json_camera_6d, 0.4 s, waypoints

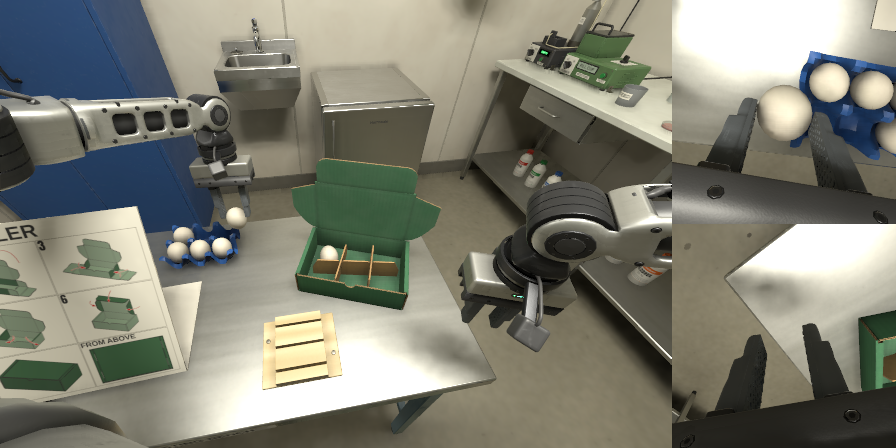R 221 140 410, 1 68 73, -98 -14 14, 30. L -226 -28 606, 2 82 57, -100 7 -6, 42. Base. Head 16 45. Camera 530, 0 -71 -71
{"right": {"position": [0.221, 0.140, 0.410], "rotation": [-0.197, 0.718, -0.668, -0.980, -0.140, 0.139], "gripper": 0.030}, "left": {"position": [-0.226, -0.028, 0.606], "rotation": [0.090, 0.567, -0.819, -0.996, 0.070, -0.061], "gripper": 0.042}, "base": [0.000, 0.000, 0.000], "head": [0.275, 0.783]}

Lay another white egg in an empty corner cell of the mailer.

{"right": {"position": [0.221, 0.140, 0.410], "rotation": [-0.197, 0.718, -0.668, -0.980, -0.140, 0.139], "gripper": 0.030}, "left": {"position": [-0.070, 0.006, 0.564], "rotation": [-0.043, 0.743, -0.668, -0.999, -0.015, 0.049], "gripper": 0.040}, "base": [0.000, 0.000, 0.000], "head": [0.275, 0.783]}
